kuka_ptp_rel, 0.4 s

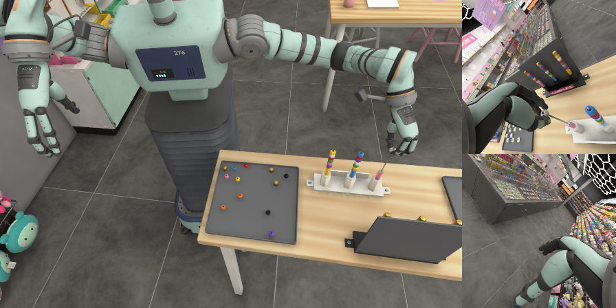R joints 138 56 -89 88 -112 99 -149, 527 -84 1250, 0 0 -100, 100 0 0, 81, tips 13 -10 103, 18 89 104, 3 90 105. L joints -5 69 42 104 94 -102 49, 396 592 997, 0 0 -100, -93 -38 0, 9, tips 12 -27 105, 21 -49 106, 5 -49 105. Torso joints 215. Base. Camera 866 248 1592, -62 -9 -78, -3 100 -9

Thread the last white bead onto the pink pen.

R: PTP_REL {A1 0.00, A2 0.03, A3 0.00, A4 0.05, A5 0.00, A6 0.00, A7 0.03}
L: PTP_REL {A1 0.41, A2 -2.90, A3 -1.24, A4 0.41, A5 -2.98, A6 1.25, A7 -1.55}
L: GRIP(0.0)
